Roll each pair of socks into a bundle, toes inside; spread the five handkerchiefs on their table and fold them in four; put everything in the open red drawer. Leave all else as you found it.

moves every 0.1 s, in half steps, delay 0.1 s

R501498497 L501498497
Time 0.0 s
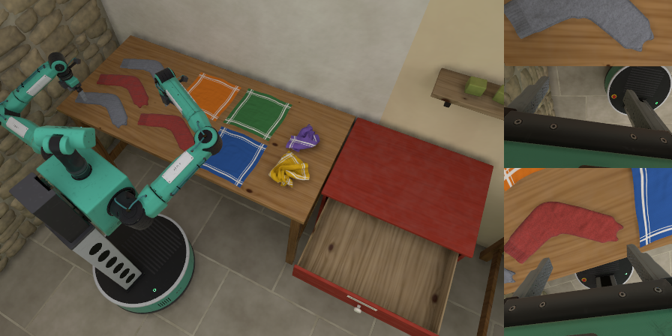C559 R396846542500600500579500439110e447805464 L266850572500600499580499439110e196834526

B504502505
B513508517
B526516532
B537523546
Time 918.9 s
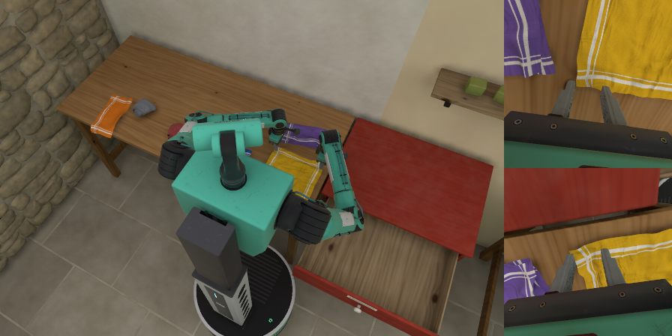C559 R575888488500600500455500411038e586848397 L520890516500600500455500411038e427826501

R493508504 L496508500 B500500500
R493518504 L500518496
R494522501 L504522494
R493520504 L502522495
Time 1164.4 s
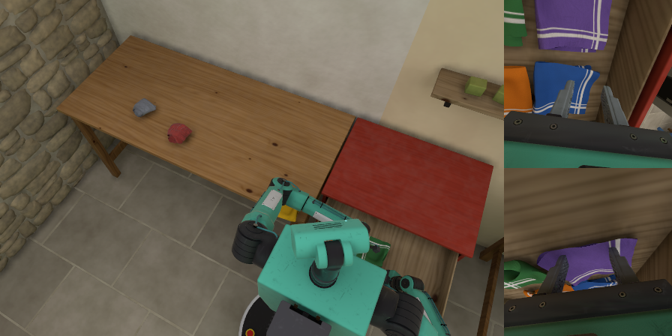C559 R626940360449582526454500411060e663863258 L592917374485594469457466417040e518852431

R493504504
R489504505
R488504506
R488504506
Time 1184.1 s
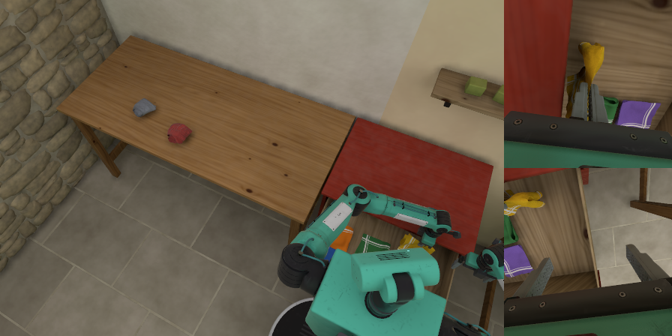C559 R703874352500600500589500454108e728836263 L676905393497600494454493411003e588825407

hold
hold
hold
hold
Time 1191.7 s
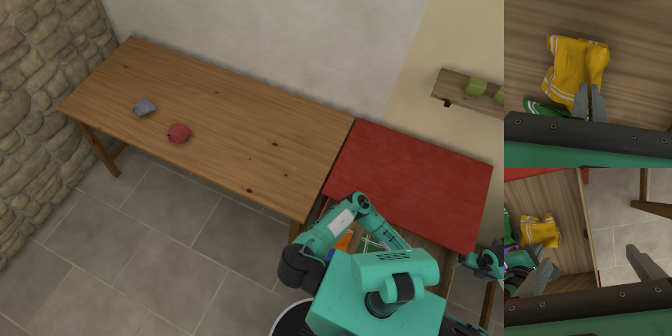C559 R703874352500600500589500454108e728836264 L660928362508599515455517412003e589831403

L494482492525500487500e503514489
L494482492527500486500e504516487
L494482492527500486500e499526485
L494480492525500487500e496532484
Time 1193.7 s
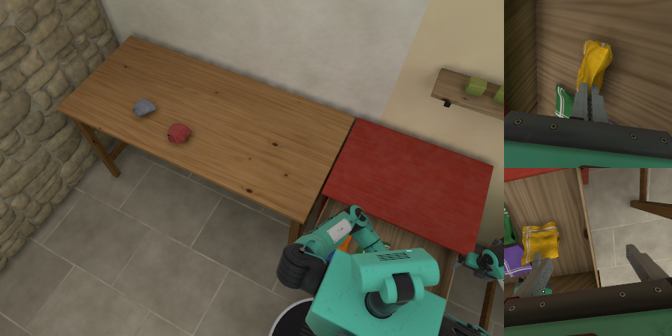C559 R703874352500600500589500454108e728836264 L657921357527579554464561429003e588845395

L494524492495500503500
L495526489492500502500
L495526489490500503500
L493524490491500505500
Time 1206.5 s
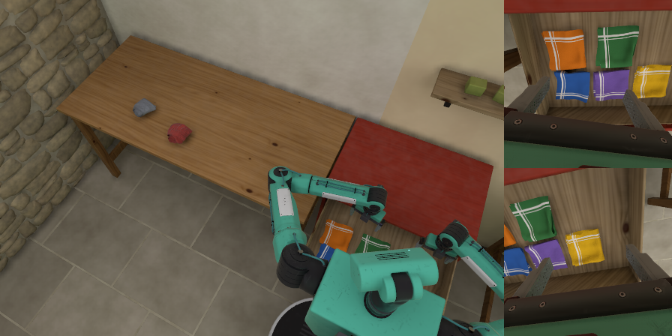C559 R669873371500600500589500454108e726836298 L608874408500600500580500440109e519826429

R439496531e476498568 L453498544500472500500
R462498517e486494543 L471498526500482500500
R487498505
L501498497
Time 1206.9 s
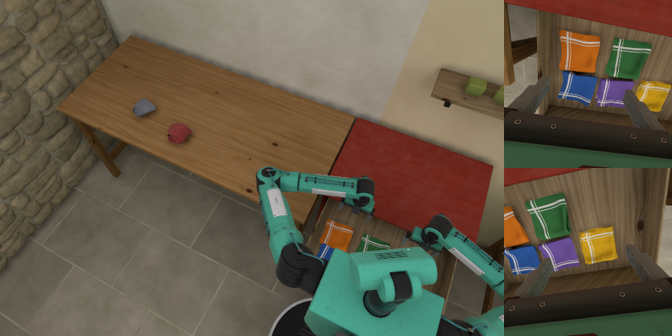C559 R658873377500600500589500454108e723835311 L599874416501600500589499454109e508824428

L501496497501500502500
L499498498
hold
B500502500
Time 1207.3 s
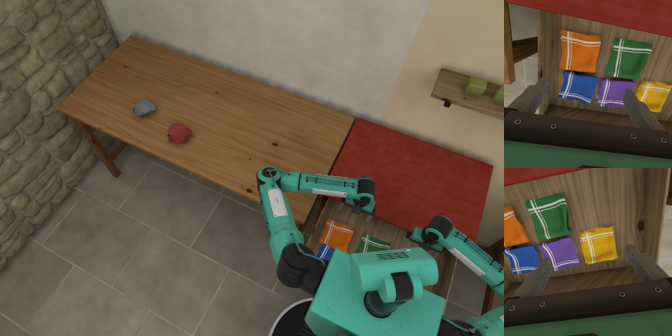C559 R659873377500600500589500454108e723834311 L600873416500600500589500454109e508824428

B500505500
B501509500
B501514500
B501518500
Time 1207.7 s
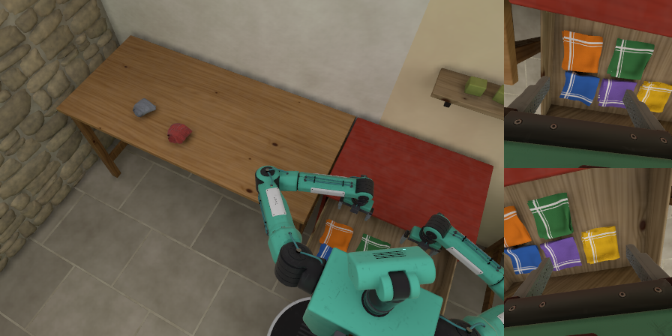C559 R657873378500600500589500454108e721835312 L597874417500600500589500454109e506824429

B501521500
B502525500
B502529500
B502532500
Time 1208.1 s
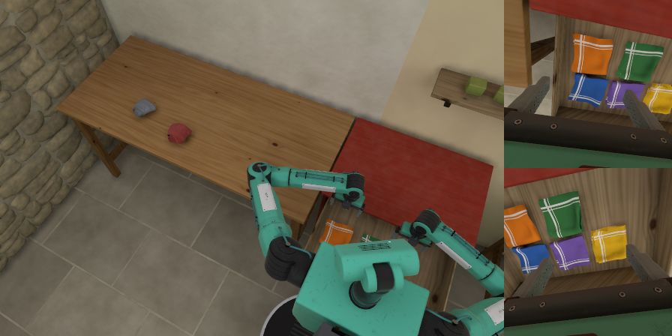C559 R648873383500600500589500454108e713835317 L589874422500600500589500454109e498824434

B502535500
B503539500
B503543500
B503546501
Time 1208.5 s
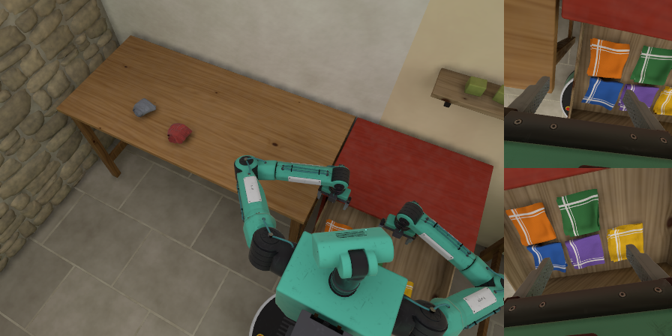C559 R634873392500600500589500454108e700835325 L575874430500600500589500454109e485824442

B503548501
B503551500
B504555500
B504558500
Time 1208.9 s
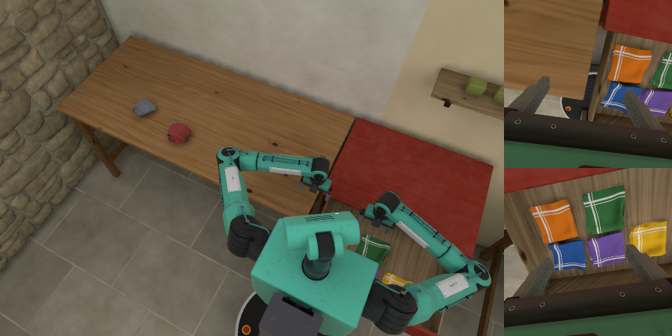C559 R615873403500600500589500454108e682835336 L556874442500600500589500455109e467824452

B504560500
B504562500
B504564501
B504566501
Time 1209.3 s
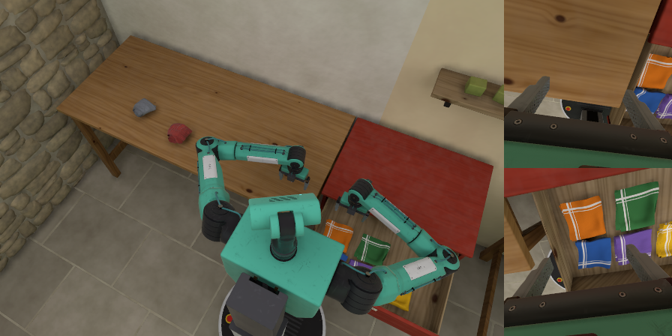C559 R595873415500600500589500454108e659835350 L536874454500600500589500455109e444824466

B504568500
B505569500
B505571501
B505572501
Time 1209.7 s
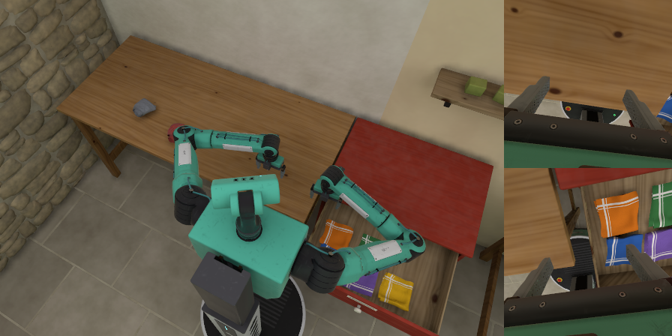C559 R569873430500600500589500454108e634835365 L510874469500600500589500455109e418824481

B505573500
B505573500
B505575500
B505575501
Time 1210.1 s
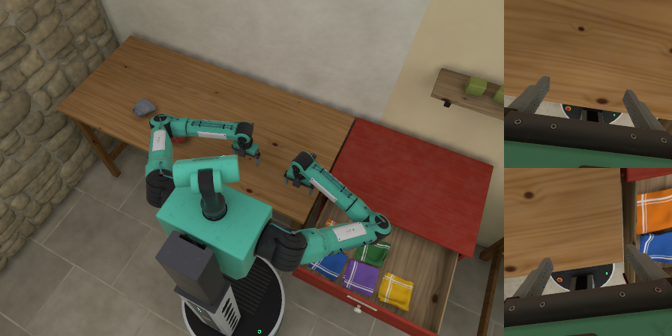C559 R542873447500600500589500455108e606835382 L482874486500600500589500455109e391824498

B505575501
B504575500
B504575500
B505575501
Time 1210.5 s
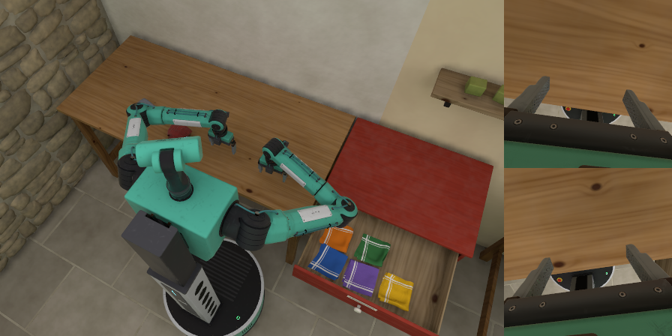C559 R509873466500600500589500455108e577835399 L450874505500600500589500455109e362824515

B505574501
B505573500
B505572500
B505571500
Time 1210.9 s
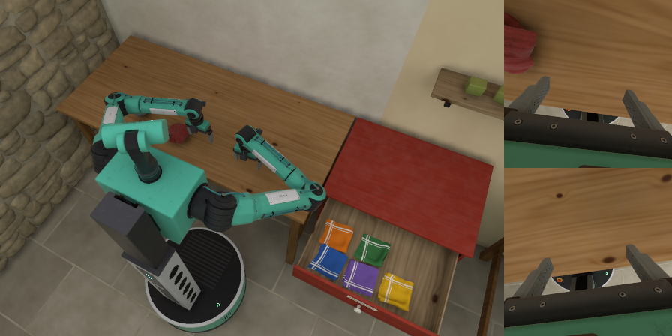C559 R484873481500600500589500455108e549835416 L425874520500600500589500455109e333824531

B504569500
B504567501
B504566501
B505564500
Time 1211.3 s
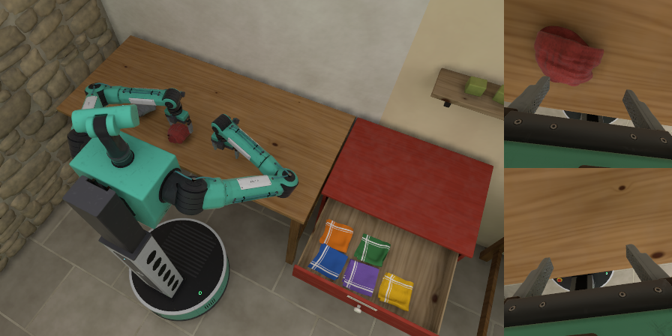C559 R455873499500600500589500455108e523835432 L395874537500600500589500455109e307824547

B505562500
B504560500
B503557500
B503554501
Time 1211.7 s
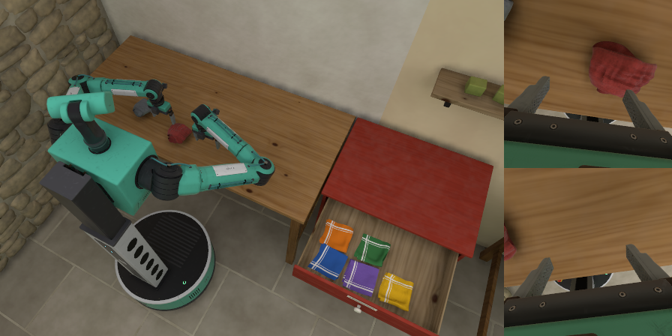C559 R432873513500600500589500455108e499835446 L372874551500600500589500455109e283824561

B503551501
B503549500
B503546500
B503542500
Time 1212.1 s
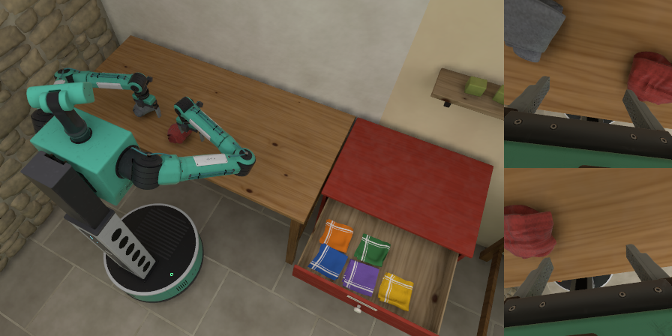C559 R412873524500600500589500455108e479835458 L352874562500600500589500455109e263824572

B503539500
B503536500
B502532500
B502528500
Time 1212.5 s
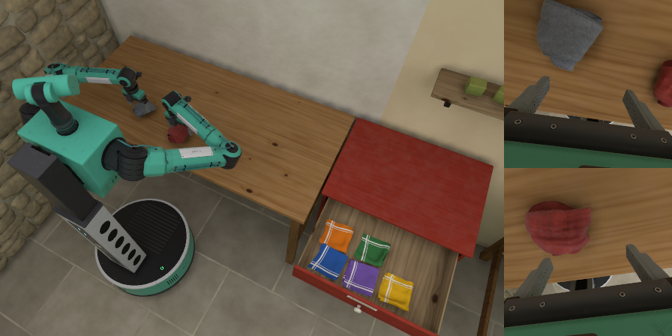C559 R398873533500600500589500455108e464835467 L338874571500600500589500455109e248824581

B502525500
B501521500
B501517500
B501513501
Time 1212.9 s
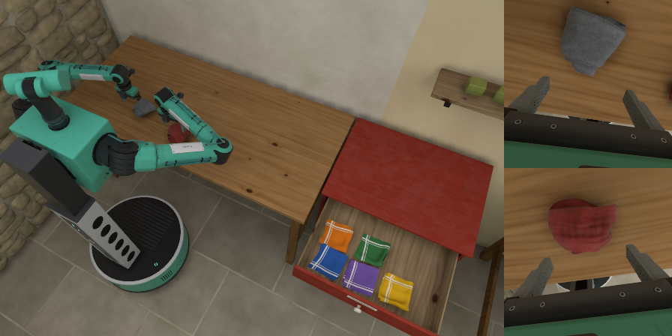C559 R389873538500600500589500455108e454835472 L329874576500600500589500455109e238824587

B501509500
B500506500
hold
hold
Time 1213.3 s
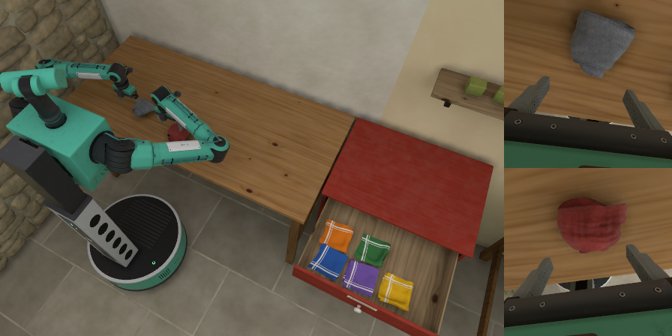C559 R386873540500600500589500455108e450835475 L326874578500600500589500455109e234824589

hold
hold
hold
L506508508500506500500
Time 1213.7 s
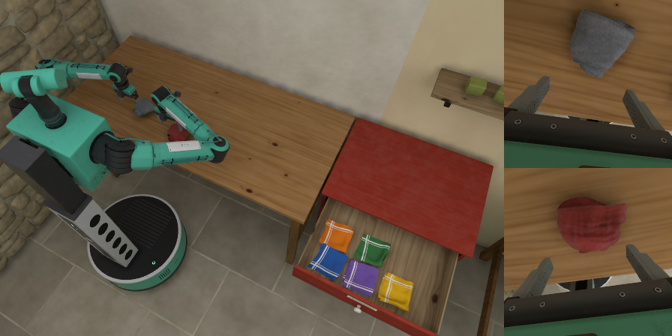C559 R386873540500600500589500455108e450835475 L326874578500600500590500455109e234824589

L513518516500512500500
L514524520500512500500
L513524520500512500500
L514522520502514499500
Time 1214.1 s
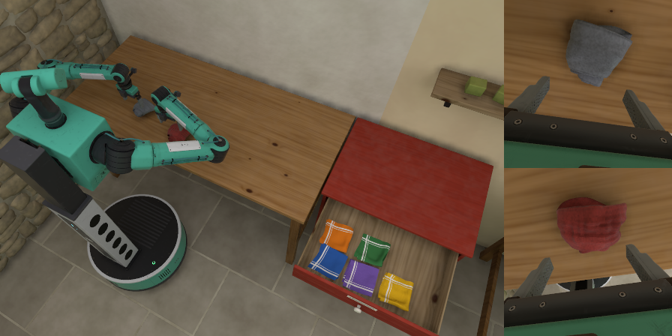C559 R386873540500600500589500455108e450835475 L329878582499600500586500449109e236825589

L515522521501514497500
L515522521499514498500
L514520518500512500500
L507512510
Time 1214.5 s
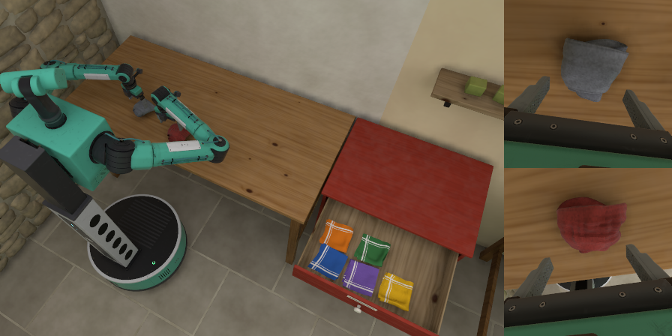C559 R386873540500600500589500455108e450835475 L332883587500600499580499440109e238827589

hold
L499498498
hold
L499502498
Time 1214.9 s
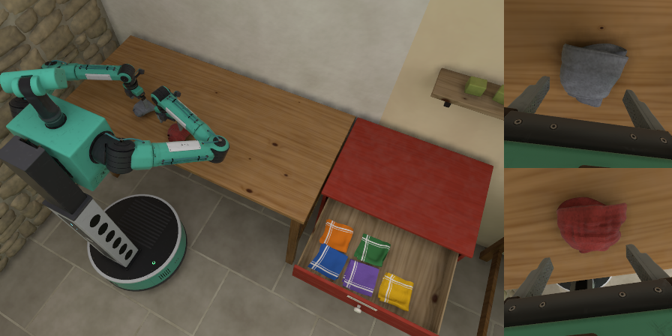C559 R386873540500600500589500455108e450835475 L333884587500600500579500439109e240827589

L502524499
L503544501500502500500
L502550499
L500544500
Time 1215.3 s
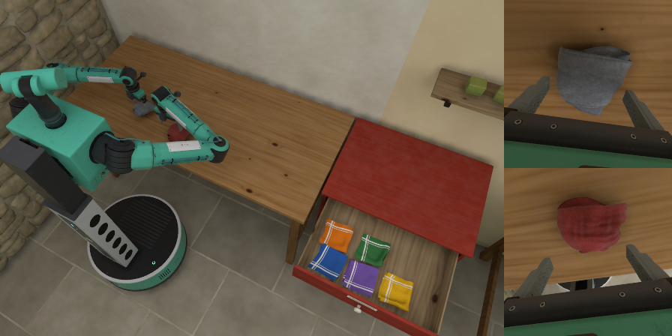C559 R386873540500600500589500455108e450835475 L333891588500600500578500438109e240830588

L500536500
L500528500
L502520499
L501512497
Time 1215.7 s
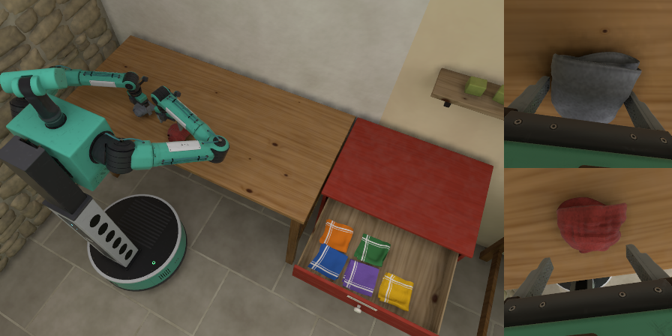C559 R386873540500600500589500455108e450835475 L333899588500600500578500438109e241834587

hold
hold
hold
L500498500500500500497
Le502494504
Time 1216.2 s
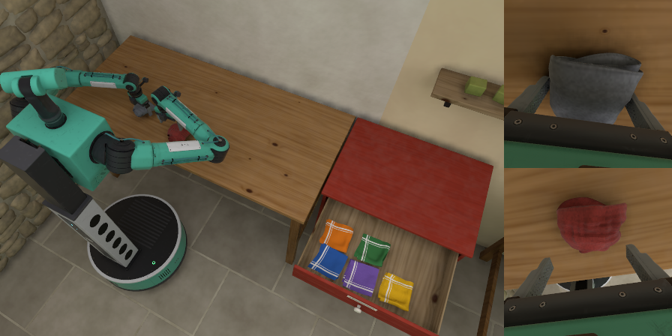C559 R386873540500600500589500455108e450835475 L333900588500600500578500438109e241834586

L499498498500500500497
hold
L499498498500500500497
L499498498
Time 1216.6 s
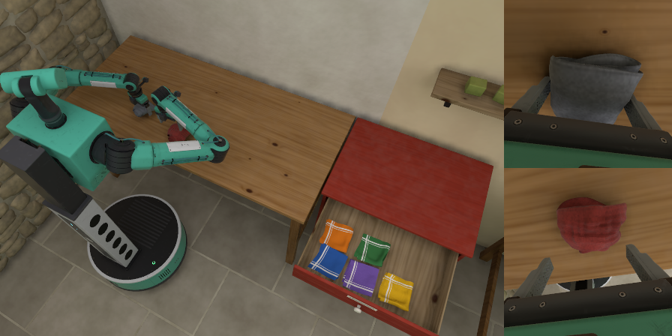C559 R386873540500600500589500455108e450835475 L333900588500600500578500438100e241834587

L499498498500500500497
hold
hold
hold
L499500498502500499497
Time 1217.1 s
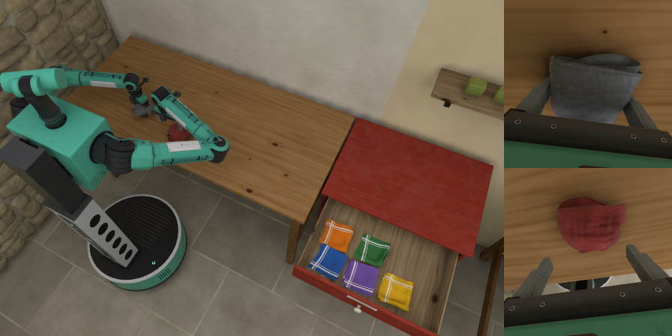C559 R386873540500600500589500455108e450835475 L333900588500600500578500438097e241834587

hold
L499498498500500500497
hold
L499498498500500500497
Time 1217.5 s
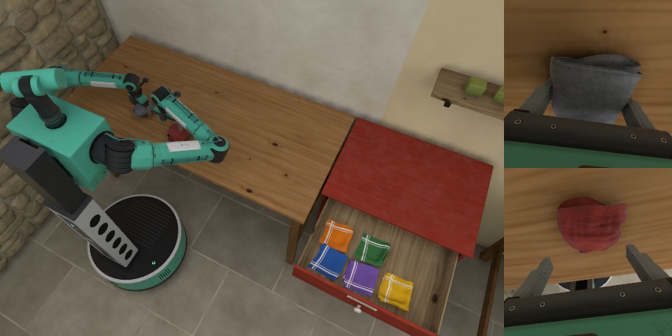C559 R386873540500600500589500455108e450835475 L333900588500600500578500438091e241834587

hold
L499498498500500500497
hold
hold
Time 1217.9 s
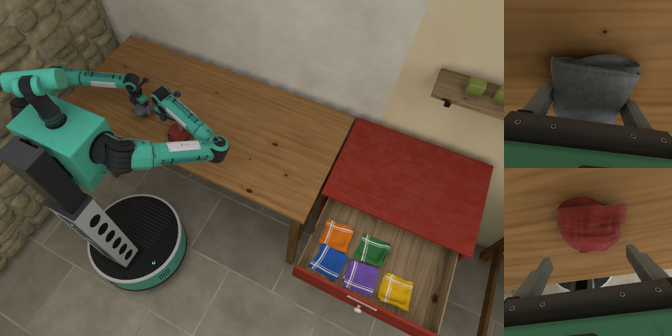C559 R386873540500600500589500455108e450835475 L333900588500600500578500438085e241834587

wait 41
L499498498500500500497
hold
hold
L499498498500500500497
hold
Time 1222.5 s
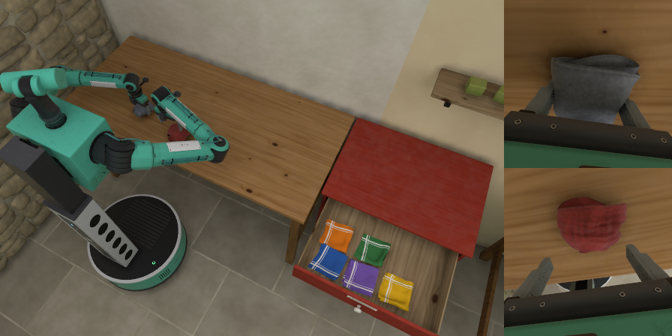C559 R386873540500600500589500455108e450835475 L333900588500600500578500438082e241834587

L497500499500500500497
hold
L499498498500500500497
hold
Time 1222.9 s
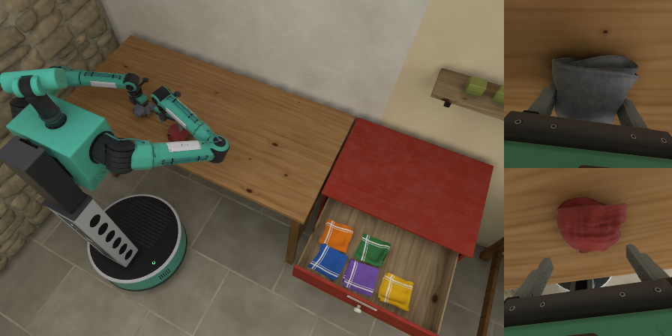C559 R386873540500600500589500455108e450835475 L333900588500600500578500438076e241834587

L499498498500500500497
hold
hold
L499498498502500499497
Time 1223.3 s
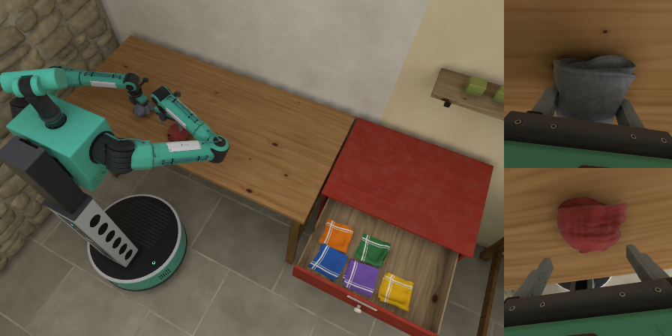C559 R386873540500600500589500455108e450835475 L333900588500600500578500438070e241834587

hold
L499500498499500498497
hold
L499498498500500500497
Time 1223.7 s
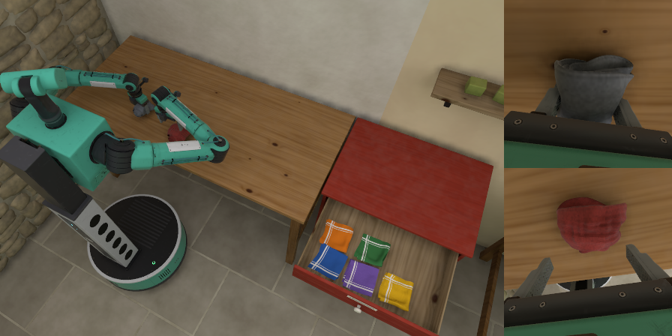C559 R386873540500600500589500455108e450835475 L333900588500600500578500438064e241834587

hold
L499498498500500500497
hold
hold
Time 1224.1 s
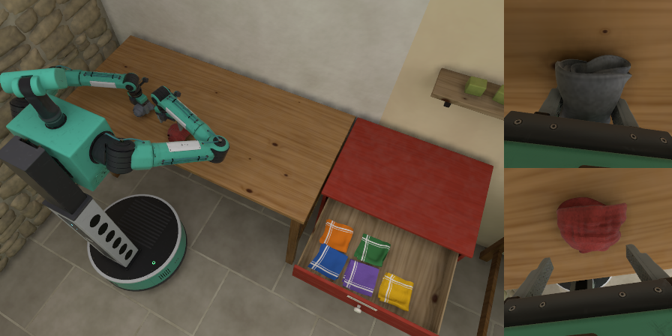C559 R386873540500600500589500455108e450835475 L333900588500600500578500438059e241834587

hold
L499498498500500500497
hold
L499498498500500500497
hold
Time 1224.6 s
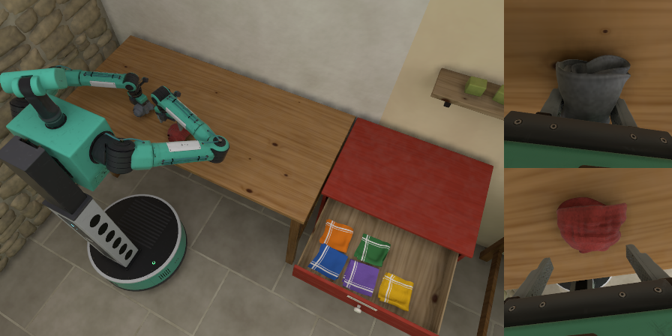C559 R386873540500600500589500455108e450835475 L333900588500600500578500438056e241834587

L499500498500500500497
hold
L499500498500500500497
hold
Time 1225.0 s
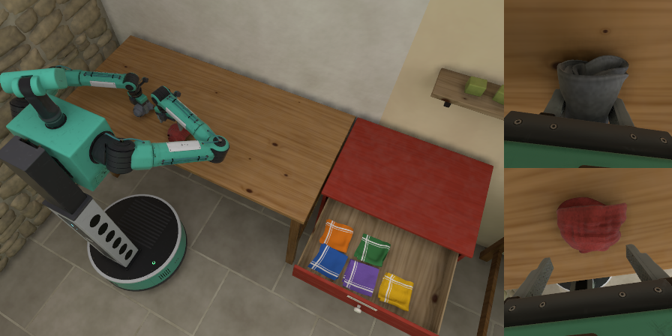C559 R386873540500600500589500455108e450835475 L333900588500600500578500438050e241834587

L499498498500500500497
hold
hold
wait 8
L500500500500500500497
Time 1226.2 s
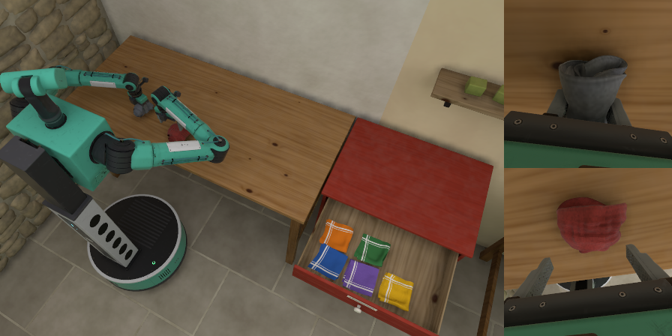C559 R386873540500600500589500455108e450835475 L333900588500600500578500438045e241834587

hold
L499498498502500499497
hold
L499500498500500500497
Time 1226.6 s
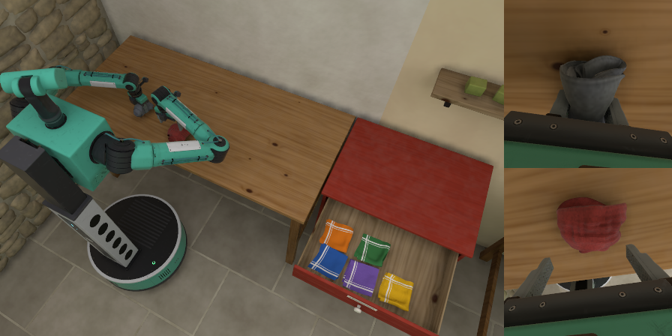C559 R386873540500600500589500455108e450835475 L333900588500600500578500438040e241834587

hold
hold
L499498498500500500497
hold
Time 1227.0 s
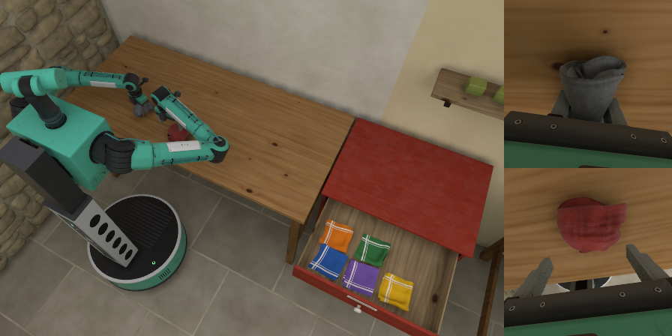C559 R386873540500600500589500455108e450835475 L333900588500600500578500438036e241834587

L499500498500500500497
hold
L499500498500500500497
hold
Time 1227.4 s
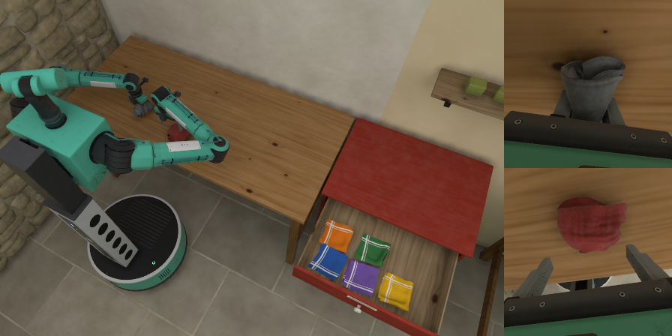C559 R386873540500600500589500455108e450835475 L333900588500600500578500438032e241834587

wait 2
L499498498
L499486498
L499470498
L499462498
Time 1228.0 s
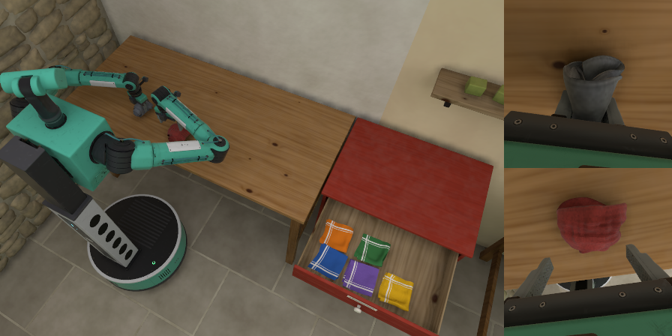C559 R386873540500600500589500455108e450835475 L333898588500600500578500438032e241833587

L499462498
L499462498
L497462499
L498476501
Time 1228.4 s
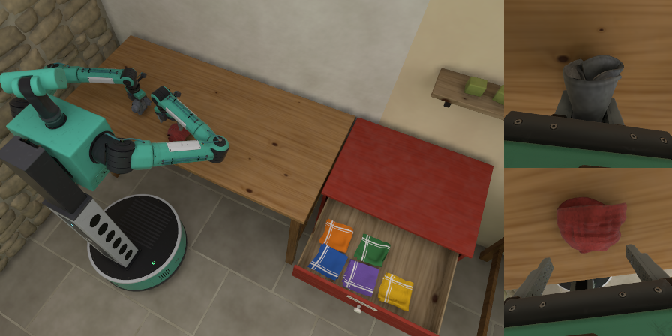C559 R386873540500600500589500455108e450835475 L333890588500600500578500438032e240830588

hold
L499498498
hold
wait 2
L496468497500496500500
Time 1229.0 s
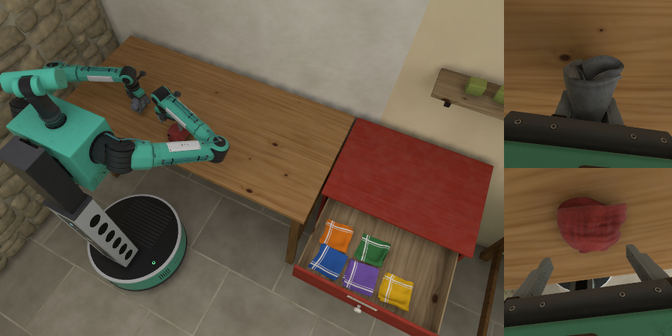C559 R386873540500600500589500455108e450835475 L333888588500600500579500438032e240829589

L493438499500494500500e497468511
L489432501502492499500e492466511
L486440498500492500500
L483450497500492500500
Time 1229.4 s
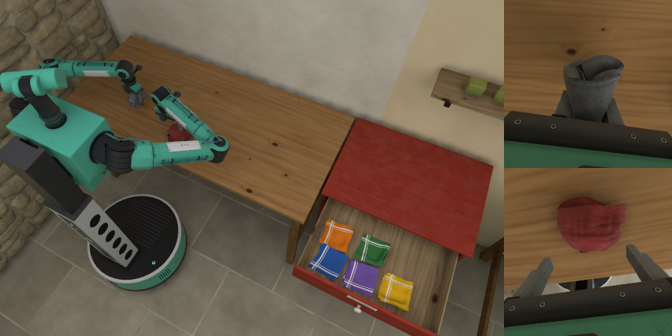C559 R386873540500600500589500455108e450835475 L332877588501600500582500442032e239824590

R499498498499500498500 L479460499500494500500
R500500500496498493500e499480521 L476472497500494500500
R501502502494498485500e499466537 L472478494500492500500
R503506505493498481500e494462546 L466482490500492500500
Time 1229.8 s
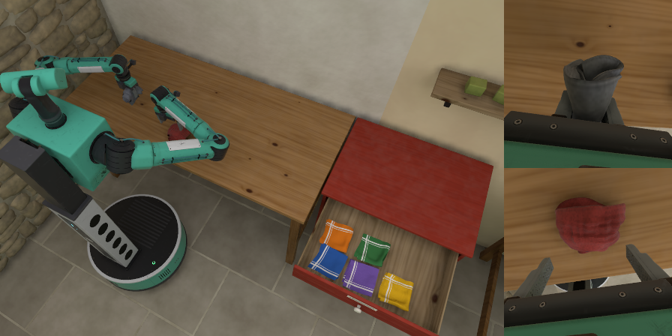C559 R386873540502600499590498456108e450833477 L328869588501600500584499446032e235821590

R501508506493498486500e492472538 L470488490
R499502503496498493500 L484494495
hold
R501500497
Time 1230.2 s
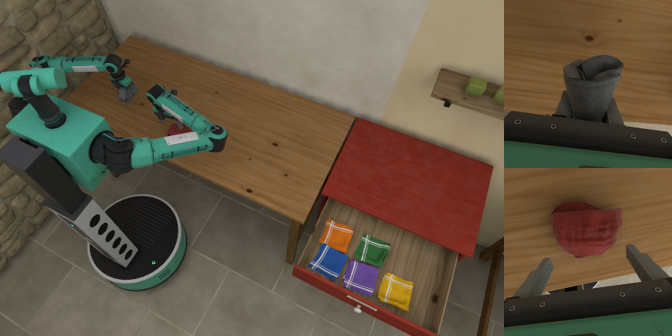C559 R386874541513599494589486457108e449827484 L322867587501600500586499449032e230819590

R501498497
R499498498 L499498498
hold
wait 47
R499504503497500495500e497490515 L491496496500498500497
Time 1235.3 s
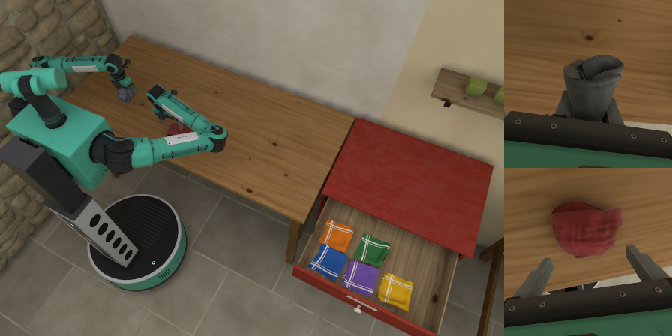C559 R386874541512599494589486457108e449827484 L323867587501600500586499449032e230819590

R501508506495498491500e491484527 L480496492500496500500
R501510511495498489500e489484531 L476496492500496500497
R500510509495500489500e490486528 L478496491500496500500
R500510509496500488500e490486528 L478494491500496500497
